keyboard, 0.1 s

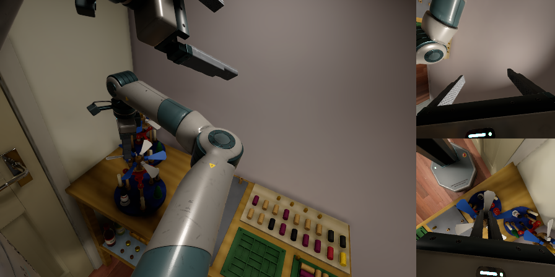R -215 561 561, -6 100 -2, -40 0 92, 12. L 37 107 417, 69 44 58, -24 -61 75, 128. Base. Camera 1610, 8 63 77, 99 -12 0

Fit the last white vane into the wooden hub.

R> x12
